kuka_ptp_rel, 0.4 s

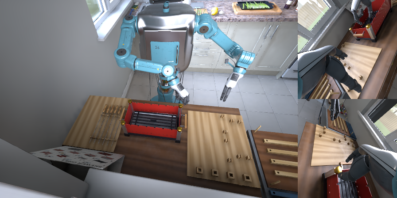R joints 84 2 -94 86 54 -55 44, 464 138 203, 0 1 -100, 65 76 1, 26, tips 15 18 124, 16 75 125, 7 44 71. L joints -8 49 27 122 67 -81 -13, 382 401 218, 0 0 -100, -91 42 0, 96, tips 15 13 123, 21 -104 125, 4 -106 125. Torso joints 349. Base. Camera 1058 88 921, -63 -16 -76, -16 98 -8

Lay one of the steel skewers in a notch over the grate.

R: GRIP(36.4)
R: SET_thumb({thumb_x -0.1, thumb_y -9.6, thumb_z 1.5})
R: SET_index({index_x 0.7, index_y 11.2, index_z 1.5})
R: SET_middle({middle_x -1.5, middle_y 3.2, middle_z 18.4})
